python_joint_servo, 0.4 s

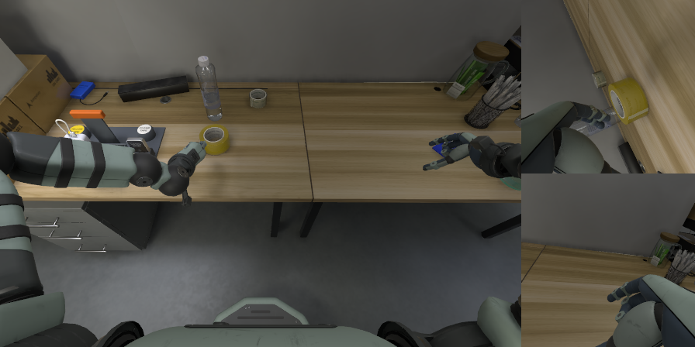R joints 149 21 -48 116 -49 6 5, 474 -403 983, 28 50 -82, 86 -50 -1, 48, tips 12 -2 105, 12 81 105, 5 37 62, -9 34 55. L joints 107 38 39 114 14 58 -105, 570 220 861, 57 57 -59, -70 71 0, 81, tips 13 8 104, 20 -86 105, 6 -87 105, -8 -34 55. Torso joints 703. Base. Head 0 56. Camera 125 -2 1424, 56 0 -83, 0 -100 0
right.servo_j([2.595, 0.375, -0.837, 2.024, -0.848, 0.104, 0.079])
right.gripper.move(0.048)
right.move_thumb(0.012, -0.002, 0.105)
right.move_index(0.012, 0.081, 0.105)
right.move_middle(0.005, 0.037, 0.062)
right.move_ring(-0.009, 0.034, 0.055)
left.servo_j([1.868, 0.660, 0.687, 1.984, 0.249, 1.013, -1.840])
left.gripper.move(0.081)
left.move_thumb(0.013, 0.008, 0.104)
left.move_index(0.020, -0.086, 0.105)
left.move_middle(0.006, -0.087, 0.105)
left.move_ring(-0.008, -0.034, 0.055)
torso.move(0.703)
base.move(0.000, 0.000, 0.000)
head.move(0.000, 0.978)

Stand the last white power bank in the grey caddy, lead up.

right.move_index(0.013, 0.081, 0.105)
right.move_middle(0.005, 0.036, 0.061)
right.move_ring(-0.009, 0.034, 0.056)
left.servo_j([1.863, 0.692, 0.711, 1.977, 0.313, 1.010, -1.784])
left.move_thumb(0.013, 0.010, 0.104)
left.move_index(0.020, -0.088, 0.105)
left.move_middle(0.006, -0.089, 0.105)
head.move(0.002, 0.976)
